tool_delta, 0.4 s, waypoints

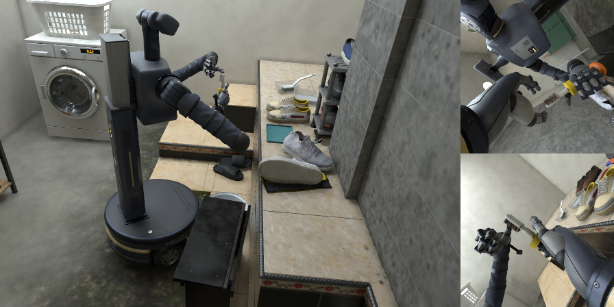R -34 709 1785, -48 -12 87, 88 -12 46, 0, tips 67 95 77, 21 55 94, 5 46 87, -12 45 82, -29 48 76. L -34 609 1810, 62 2 -78, 78 2 63, 50, tips 15 -14 124, 23 -79 125, 6 -79 125, -10 -40 66, -22 -39 60. Base. Camera 1564, 3 53 85, 100 -6 0

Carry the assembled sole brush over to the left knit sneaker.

R500500500500500499500t497499503i500498497m500500495r500500497l500500499 L500500500500501500499t500499500i500500500m500500500r500500500l500500500 B500500528
